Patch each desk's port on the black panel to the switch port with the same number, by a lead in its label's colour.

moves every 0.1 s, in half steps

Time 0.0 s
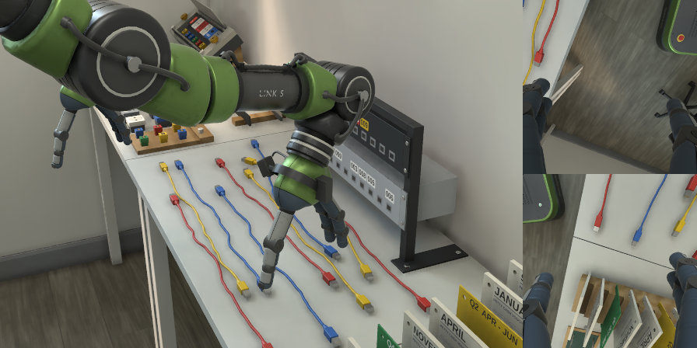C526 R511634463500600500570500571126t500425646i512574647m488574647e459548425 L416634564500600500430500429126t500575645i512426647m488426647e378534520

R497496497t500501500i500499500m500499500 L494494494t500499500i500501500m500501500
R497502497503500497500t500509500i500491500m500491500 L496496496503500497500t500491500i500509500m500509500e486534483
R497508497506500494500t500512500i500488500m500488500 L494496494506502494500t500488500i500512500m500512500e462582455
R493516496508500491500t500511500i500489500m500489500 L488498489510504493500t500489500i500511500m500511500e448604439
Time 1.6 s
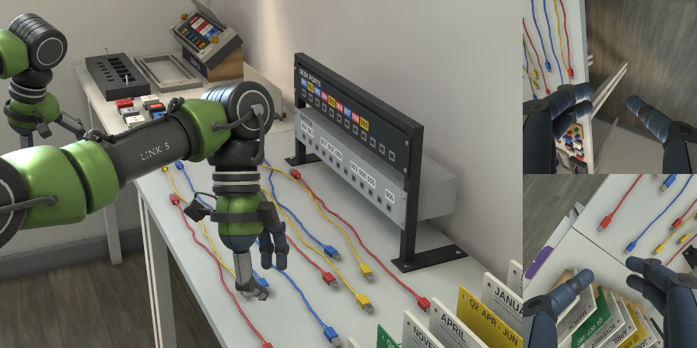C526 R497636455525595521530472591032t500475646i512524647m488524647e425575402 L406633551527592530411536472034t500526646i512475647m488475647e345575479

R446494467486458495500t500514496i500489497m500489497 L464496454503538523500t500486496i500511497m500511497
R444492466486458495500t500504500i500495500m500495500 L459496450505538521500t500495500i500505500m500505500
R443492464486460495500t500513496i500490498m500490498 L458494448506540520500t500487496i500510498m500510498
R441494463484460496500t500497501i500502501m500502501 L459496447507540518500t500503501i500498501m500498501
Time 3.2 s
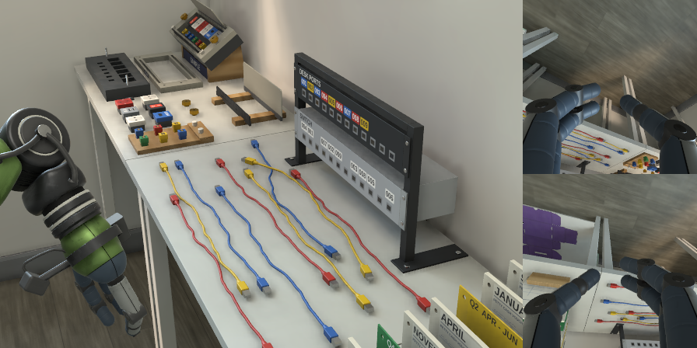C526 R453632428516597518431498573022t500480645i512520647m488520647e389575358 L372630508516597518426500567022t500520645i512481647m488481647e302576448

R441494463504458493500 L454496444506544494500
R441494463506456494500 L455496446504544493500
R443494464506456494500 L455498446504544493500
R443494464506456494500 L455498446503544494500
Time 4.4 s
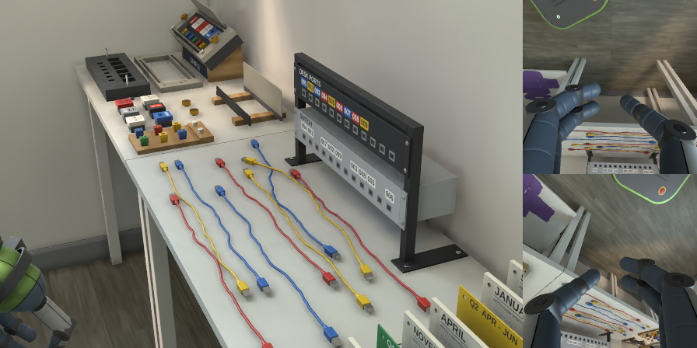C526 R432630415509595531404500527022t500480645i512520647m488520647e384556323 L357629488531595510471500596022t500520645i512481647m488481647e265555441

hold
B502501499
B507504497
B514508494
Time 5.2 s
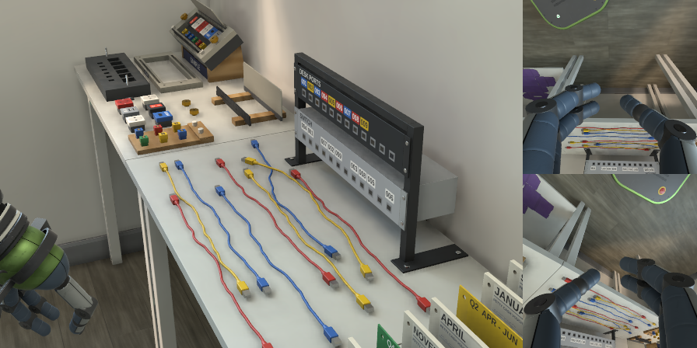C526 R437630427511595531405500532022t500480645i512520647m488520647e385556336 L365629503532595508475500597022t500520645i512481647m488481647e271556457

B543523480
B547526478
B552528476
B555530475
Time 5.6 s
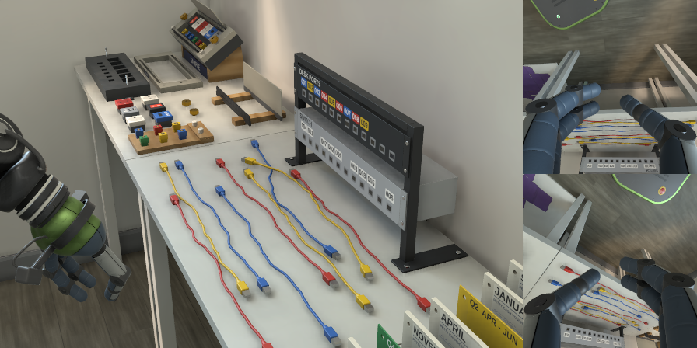C526 R444630441512595530407500537022t500480645i512520647m488520647e387556355 L376629522532595507481500598022t500520645i512481647m488481647e281555485

R501500504 B558531474
B560533473
B562534472
B563534471
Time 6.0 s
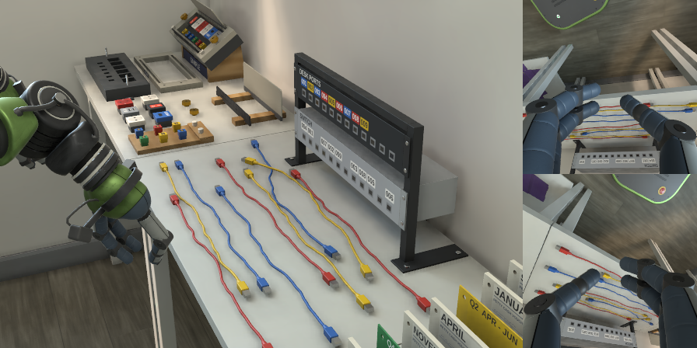C526 R457630465515595529411500546022t500480645i512520647m488520647e392556381 L397629552532595503490500599022t500520645i512481647m488481647e296555519

B563534471
B563533471
B562533472
B560532473
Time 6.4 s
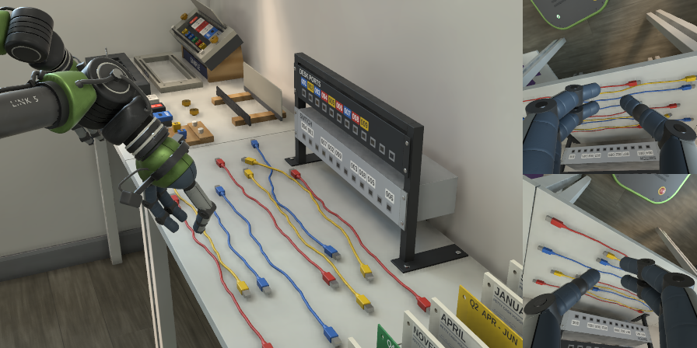C526 R471630485518595527415500553022t500480645i512520647m488520647e399556407 L419629577532595500499500600022t500520645i512481647m488481647e315555553

B557531474
B554529475
B550528477
B546525479
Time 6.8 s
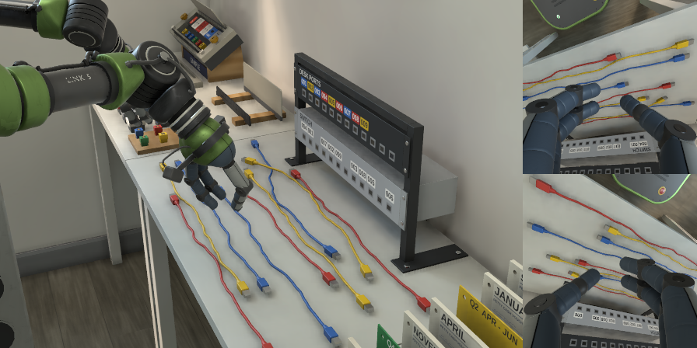C526 R484630502519595526420500559022t500480645i512520647m488520647e406556429 L439629597532595498506500600022t500520645i512481647m488481647e335555581

B541522482
B536520484
B530517486
B524514488
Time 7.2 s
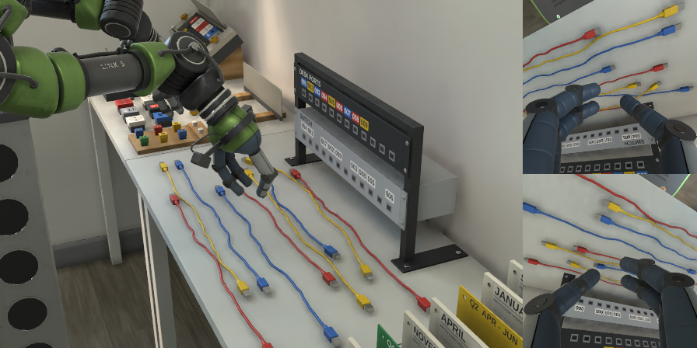C526 R493630512520595525422500563022t500480645i512520647m488520647e413556444 L453630609532595496511500599022t500520645i512481647m488481647e349555599

B518510492
B512507495
hold
hold
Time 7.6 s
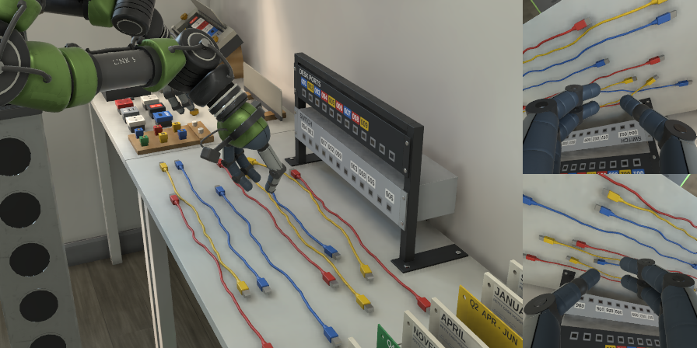C526 R496630514521595524423500564022t500480645i512520647m488520647e415556449 L457630612532595496512500599022t500520645i512481647m488481647e354555605

hold
hold
hold
hold
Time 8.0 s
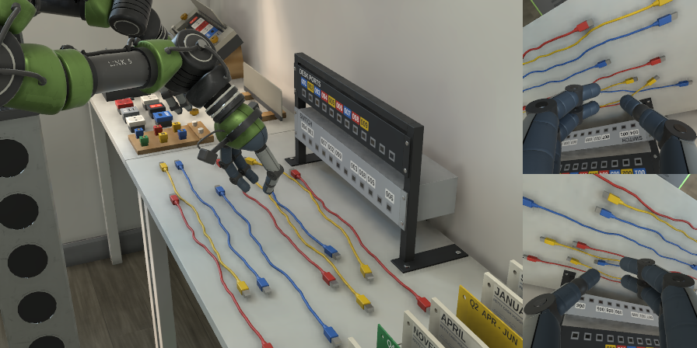C526 R495630513521595525423500564022t500480645i512520647m488520647e415556449 L456629611532595496512500599022t500520645i512481647m488481647e354555605

R509506508499510501500 L509506505499490501500
R514512511499520504500 L516512507499478504500
R520516514499532507500 L521518507497466506500
R524520515499536507500 L524520507496462507500
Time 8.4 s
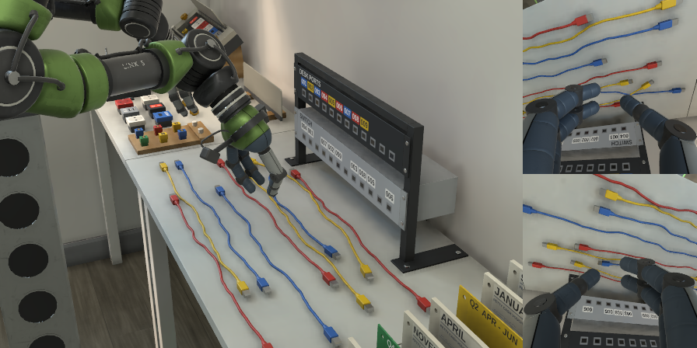C526 R498632515522595521433499574022t500480645i512520647m488520647e419559451 L459631612531595500498501600022t500520645i512481647m488481647e358559605

R526520519499538507500 L524520509496460507500
R526522519499538507500 L526522511496458507500
R526520519499540507500 L526522511496458507500
R524520518500540508500 L524522509494458506500
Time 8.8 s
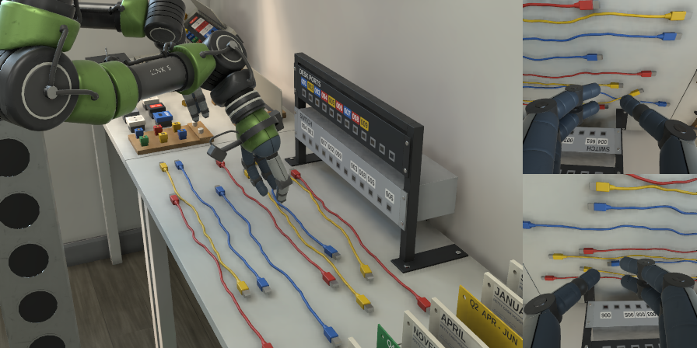C526 R502635518522596516450497586022t500480645i512520647m488520647e426567460 L463635614527596504475503597022t500520645i512481647m488481647e368566603

R524520518500540508500 L523520511494460506500
R524522518500538508500 L523520511494460506500
R524522518500538508500 L524520509493458504500
R526522516502540507500 L524522509494458503500
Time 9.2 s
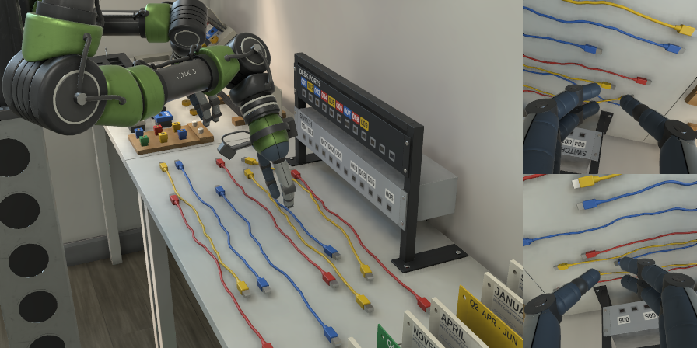C526 R507640522520597511475495597022t500480645i512520647m488520647e432572469 L467639616522597507448506585022t500520645i512481647m488481647e378571599

R526520516502540507500 L524522509494458503500
R526520516503540506500 L523522511494460503500
R524520518504538507500 L523520511492460503500
R523522517506538506500 L523520511493460502500
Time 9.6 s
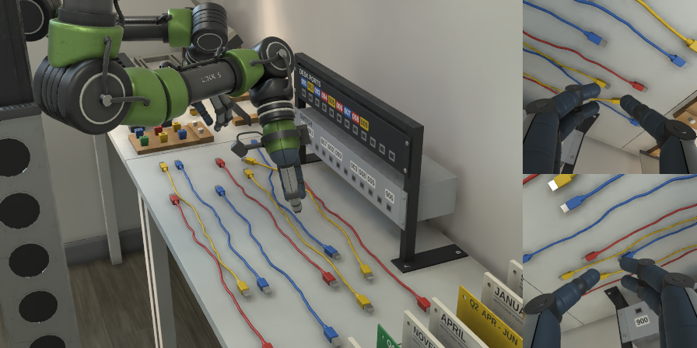C526 R512644525519598508500492600022t500480645i512520647m488520647e438576478 L472643618519598508428508569022t500520645i512481647m488481647e388575597

R523522517507538504500 L524520509492458500500
R524522518509540503500 L524522509491458497500
R524522518510540501500 L523522511491458495500
R524520518510538501500 L521522510493460493500
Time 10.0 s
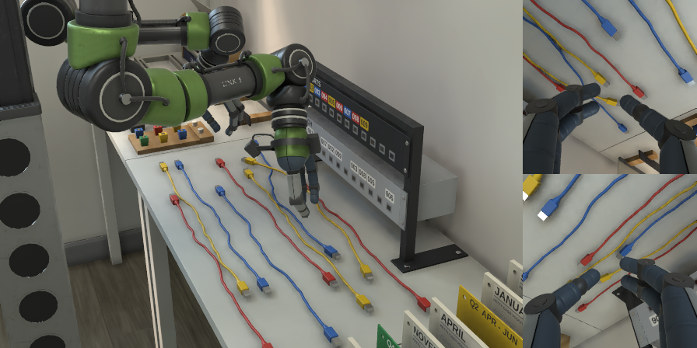C526 R516647528519598508522488597022t500480645i512520647m488520647e444578485 L476647620518598508414512550022t500520645i512481647m488481647e396577596

R521520515510538501500 L521520510491460495500
R521520515510538504500 L521520510491460495500
R521520515510538504500 L521520510493460496500
R521520515510538504500 L521520510493460496500
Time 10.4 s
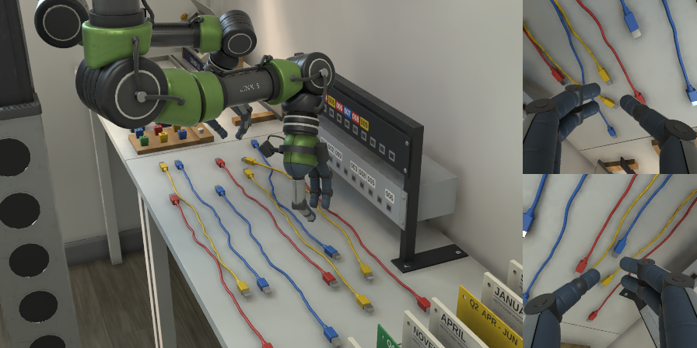C526 R520652531519598510547482586022t500480645i512520647m488520647e449579490 L481651622520598508404517523022t500520645i512481647m488481647e403578595

R523520517509538503500 L521520510493458496500
R521520515509540503500 L521520510493458496500
R521518515509540503500 L519520510493458496500
R521518515507540504500 L519518510493460496500
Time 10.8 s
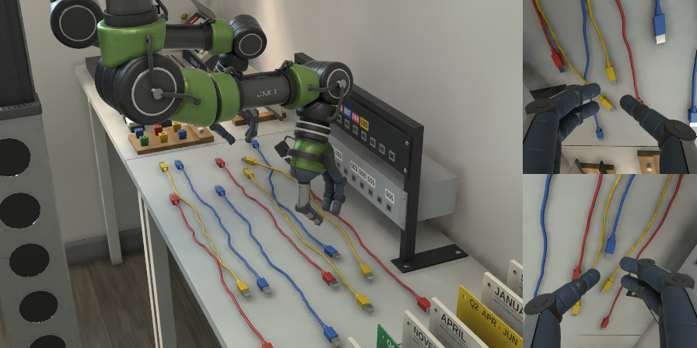C526 R525655534520597510567479571022t500480645i512520647m488520647e454579494 L485655624520598509402520497022t500520645i512481647m488481647e409579596

R521518515507538504500 L519518510491460497500
R521518515506538506500 L520518508491460497500
R519516512504532507500 L519518507492464500500
R514512511500526508500 L516514507493472504500
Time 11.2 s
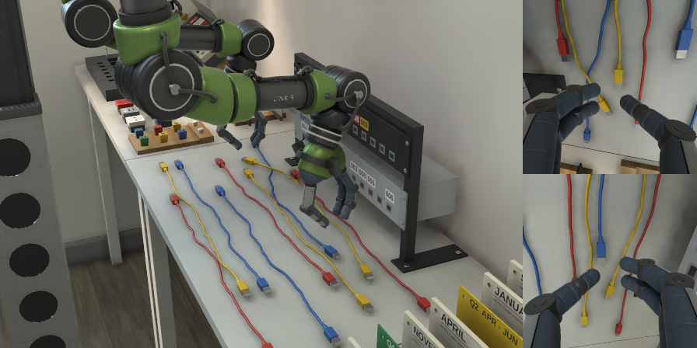C526 R529659537518598508582480554022t500480645i512520647m488520647e461579498 L488659626518598508406520473022t500520645i512481647m488481647e415579598

R507506507499516507500 L509508503494484506500
R501502501 L503502503497492503500
L499498499
hold
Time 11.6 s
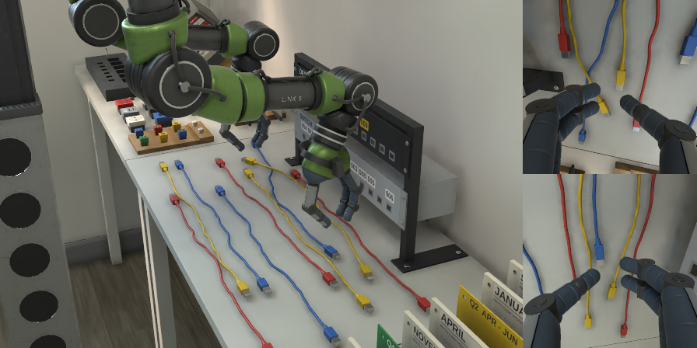C526 R529659538516598507585483549022t500480645i512520647m488520647e464579500 L489659626516598507407518467022t500520645i512481647m488481647e418579599

hold
hold
hold
R492516520494500503500t500502499i500498499m500498499
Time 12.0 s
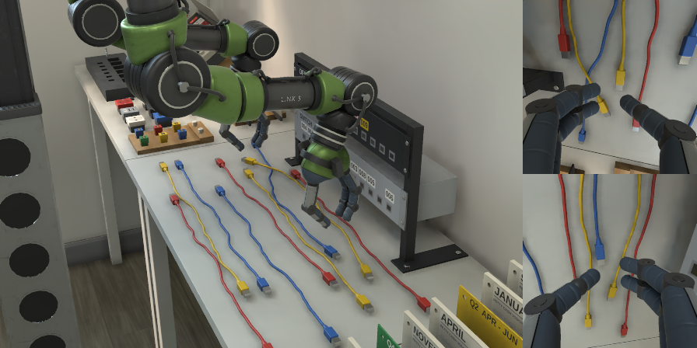C526 R529660538516598507585483550022t500480645i512519647m488519647e464579500 L489659626516598507407518467022t500520645i512481647m488481647e418579599

R482534539489502506500t500508498i500493498m500493498
R476550557485502510500t500503499i500497499m500497499
R473554560483502512500t500508497i500493498m500493498
R478554551486502509500t500500501i500499500m500499500
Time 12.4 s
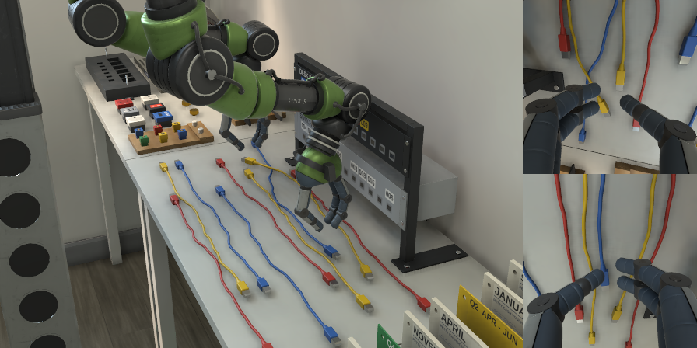C526 R525669547510599497586493550010t500487643i512514645m488514645e471577507 L489659626516598508407518467022t500520645i512481647m488481647e418579599

R482550536489502506500t500497502i500502501m500502501
R488540519
R493530507
R497518500
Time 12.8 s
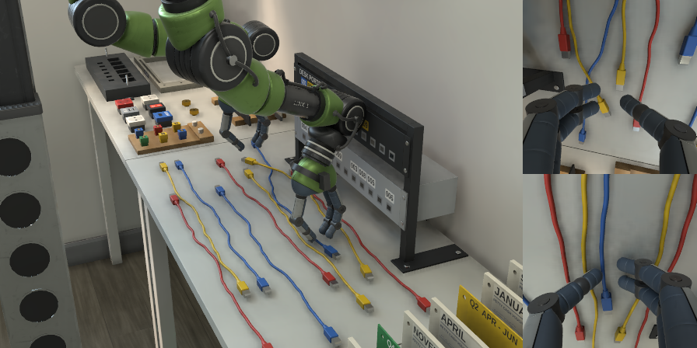C526 R523676551509599493587496549017t500483645i512516646m488516646e478575514 L489659626516598507407518467022t500520645i512481647m488481647e418579599

R499508496t500499500
R500502486
R502502474
R505502466
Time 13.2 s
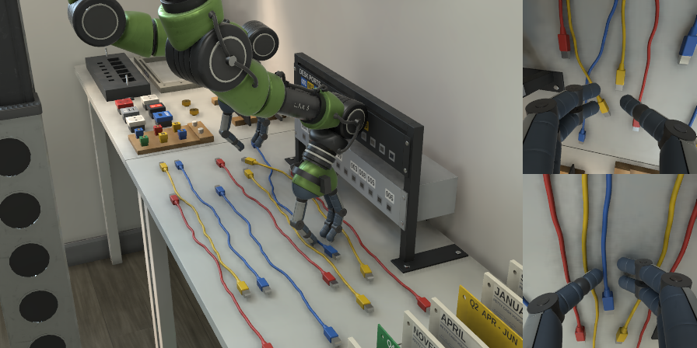C526 R524676548508599493587496549016t500483645i512517646m488517646e478575514 L489659626516598507407518467022t500520645i512481647m488481647e418579599

R508502466500500500500t500498501
R511502466
R511502466t500497501
R512504467
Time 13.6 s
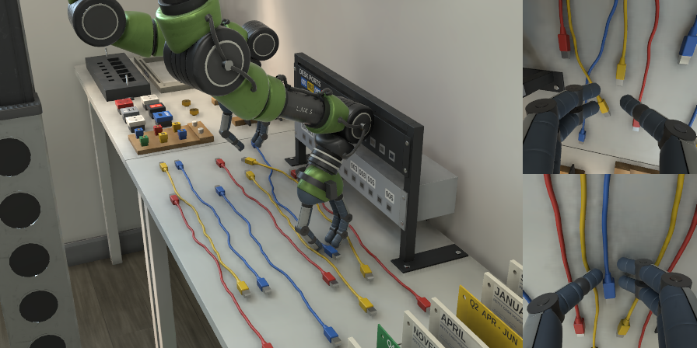C526 R526676543508599493587496549016t500483645i512517646m488517646e477575511 L489659626516598507407518467022t500520645i512481647m488481647e418579599

R511504469t500497501
hold
R503504486t500496501
Rt500496502
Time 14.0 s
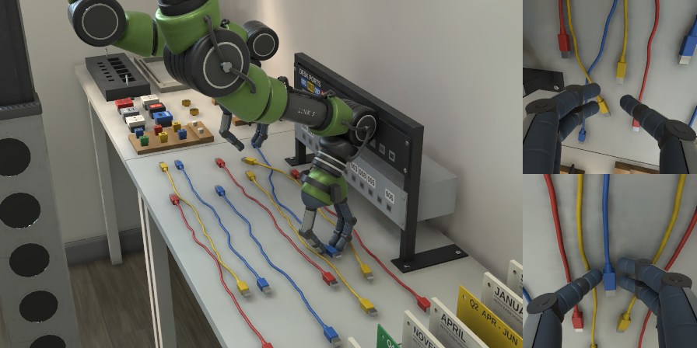C526 R527676540508599493587496549017t500483645i512517646m488517646e477576510 L489659626516598507407518467022t500520645i512481647m488481647e418579599

hold
Ri500501501
Rt500496502
R500504492
R501504490
hold
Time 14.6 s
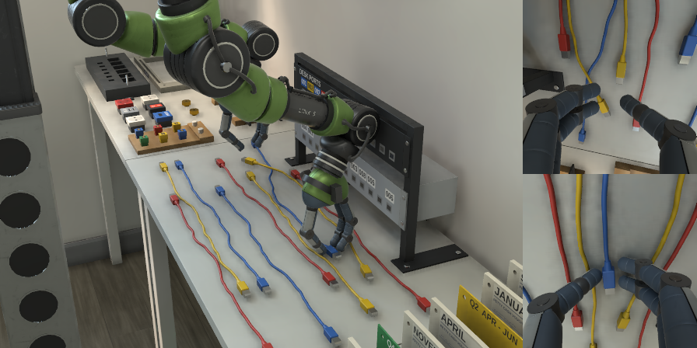C526 R528676540508599493587496549018t500482646i512517647m488517646e478576510 L489659626516598507407518467022t500520645i512481647m488481647e418579599

Rt500496501
R498506493i500500499
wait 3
Rt500502501i500497500m500497500
R498506493t500504500m500496500
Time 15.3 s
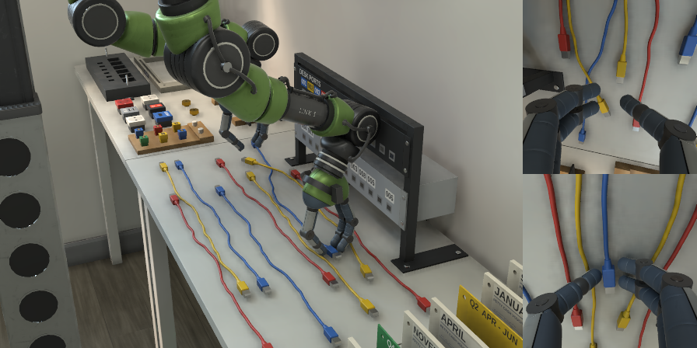C526 R528676539508599493587497549017t500482645i512517646m488516646e478576510 L489659626516598507407518467022t500520645i512481647m488481647e418579599

Rt500504500i500496500
R500506497t500505500i500496500m500496500
Rt500499500m500501500
Rt500502499i500499499m500498499
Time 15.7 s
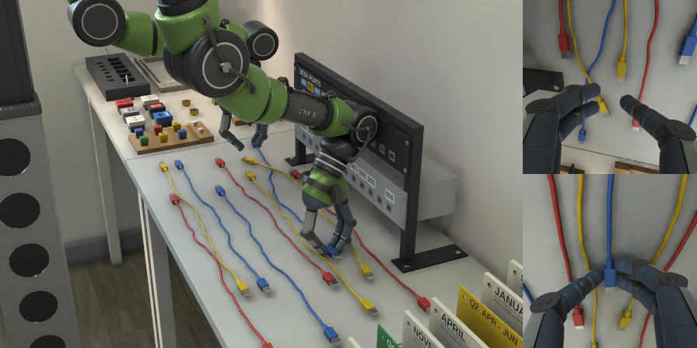C526 R528676539508599493587497549012t500485645i512514646m488514647e478576510 L489659626516598507407518467022t500520645i512481647m488481647e418579599

Rt500509496i500494497m500493497
Rt500517493i500489496m500487495
Rt500518492i500487495m500486494
R497498497t500516493
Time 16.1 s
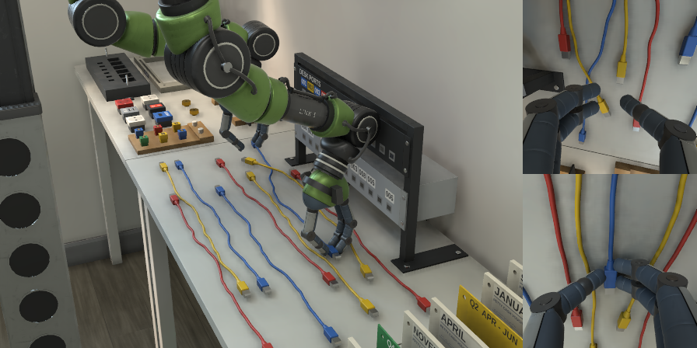C526 R528677539508599493587496549008t500487644i512512645m488512646e478576510 L489659626516598507407518467022t500520645i512481647m488481647e418579599

R490478496500498500500
R484456496501494499500
R486446503503480497500t500510496i500492497m500490496
R487450510503468494500i500491497
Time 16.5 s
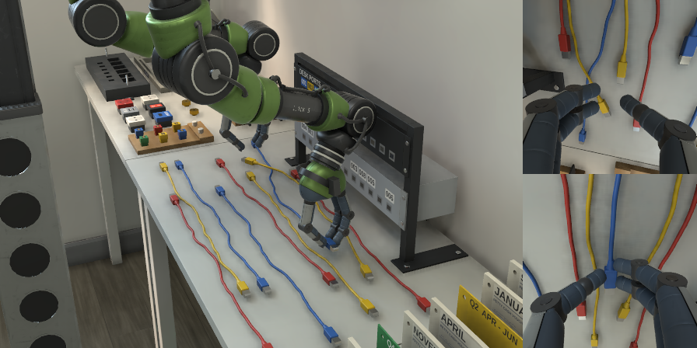C526 R526671539509599494585495553008t500488644i512512645m488512646e472577507 L489659626516598507407518467022t500520645i512481647m488481647e418579599

R493458516503458494500t500512495i500490496m500488495
R493464519503456494500t500510496i500492497m500490496
R496466518504454496500
R496468518503454497500
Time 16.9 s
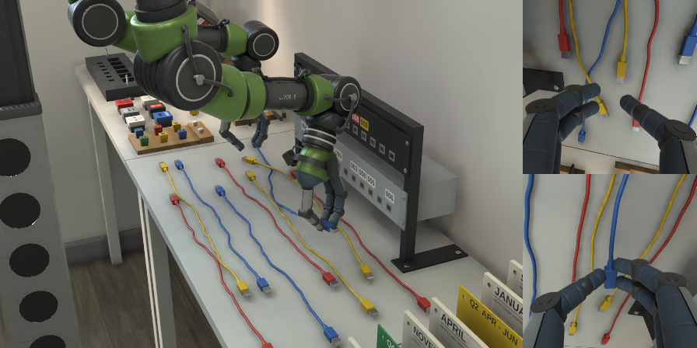C526 R525664542513599498570492571008t500487644i512512646m488512646e467578504 L489659626516598507407518467022t500520645i512481647m488481647e418579599

R496466518503454497500
R496468518501456496500
R495470520501456496500
R496472521501454499500
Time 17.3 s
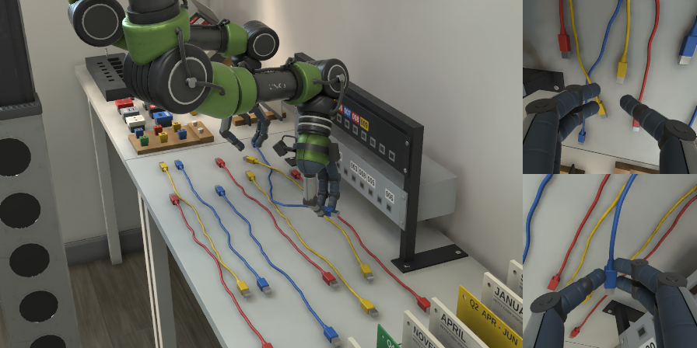C526 R525659545515599504547490588008t500487644i512512646m488512646e463579502 L489659626516598507407518467022t500520645i512481647m488481647e418579599

R496476524500454500500
R498482526500454500500
R499486530501454501500
R499492533501454501500
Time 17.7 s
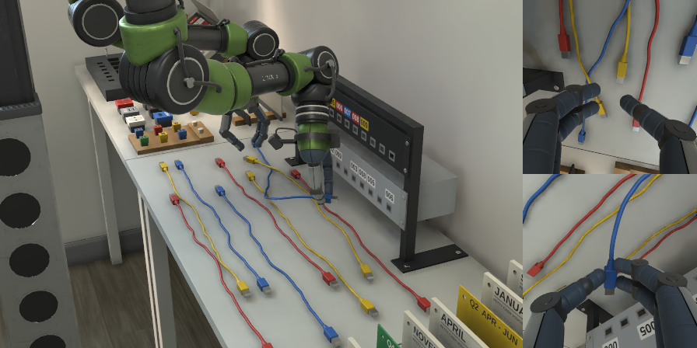C526 R525655551513599509516489598008t500487644i512512646m488512646e462579502 L489659626516598507407518467022t500520645i512481647m488481647e418579599

R499496535503454500500
R499500535503456500500
R499504535504456499500
R501504537504456499500
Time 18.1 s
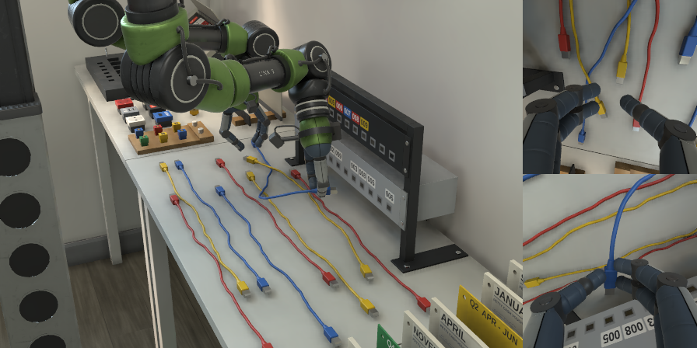C526 R525654558509599513488488599008t500487644i512512646m488512646e463579503 L489659626516598507407518467022t500520645i512481647m488481647e418579599

R502504538506454500500
R509504539504456501500
R528506538503466500500
R542506535503478500500
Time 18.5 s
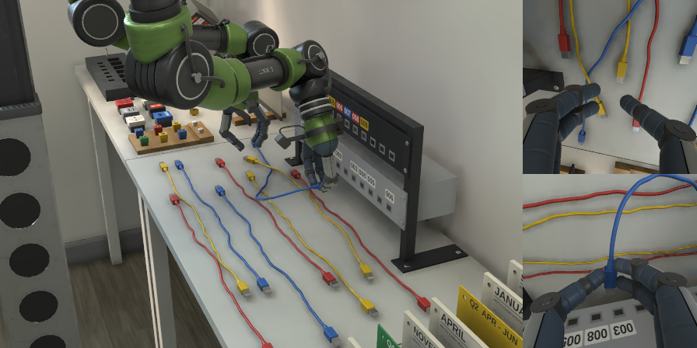C526 R526656565504598518463485592008t500487644i512512646m488512646e465578506 L489659626516598507407518467022t500520645i512481647m488481647e418579599

R534504522
R517502508500496500500
hold
hold
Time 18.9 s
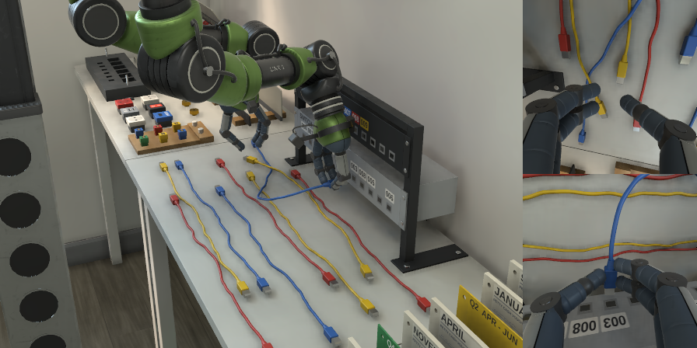C526 R531656568503598518459485590008t500487644i512512646m488512646e468577509 L489659626516598507407518467022t500520645i512481647m488481647e418579599

R496498499
hold
hold
hold
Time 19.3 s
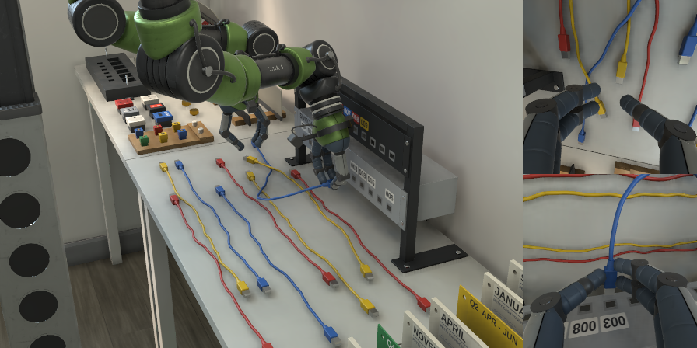C526 R531656568504598518459485590008t500487644i512512646m488512646e468577509 L489659626516598507407518467022t500520645i512481647m488481647e418579599

Rt500509497
R497498497
hold
hold
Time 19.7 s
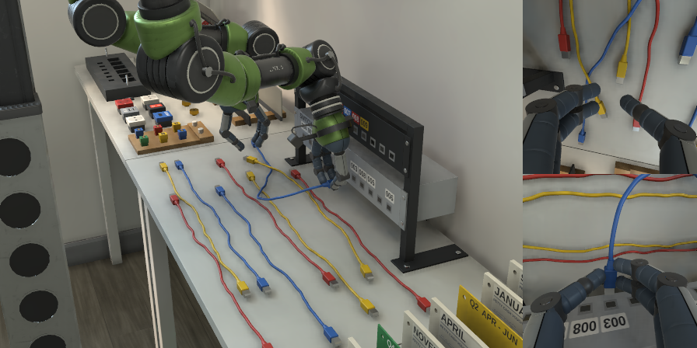C526 R531656568504598518459485590008t500487644i512512646m488512646e468578509 L489659626516598507407518467022t500520645i512481647m488481647e418579599

hold
hold
R501498501499496499500
R506498503494490497500
R509496503493488496500
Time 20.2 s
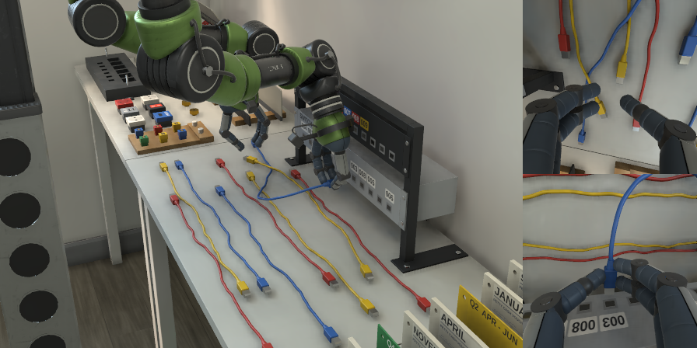C526 R531656568504598517456486589008t500487644i512512646m488512646e468577510 L489659626516598507407518467022t500520645i512481647m488481647e418579599

R511496503491488495500
R514496505493492496500
R519498507496494499500
R519498507
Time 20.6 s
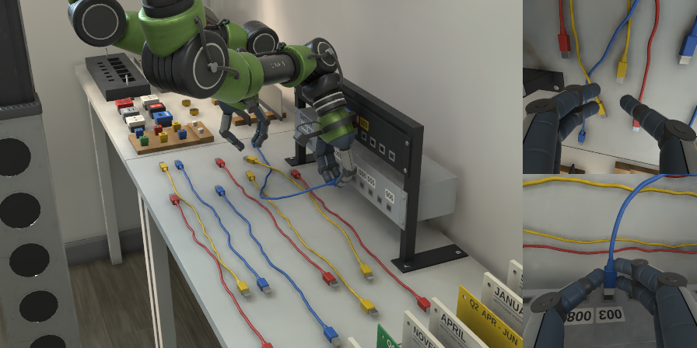C526 R534656569505599513451491587008t500487644i512512646m488512646e470577512 L489659626516598507407518467022t500520645i512481647m488481647e418579599

R519500507
R519498507
R521498507
R523498508t500511495i500490496m500489495
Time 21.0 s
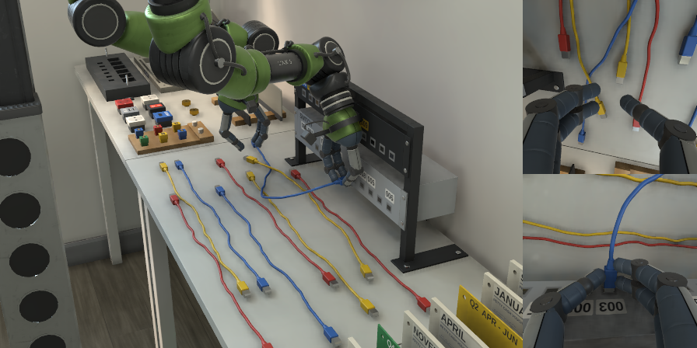C526 R537656570504599512451491586008t500487644i512512646m488512646e472576515 L489659626516598507407518467022t500520645i512481647m488481647e418579599

R524498509t500513494i500489495m500487494
R523498508t500514494i500487495m500486494
R516498507500500497500
Rt500515493i500488495m500487495
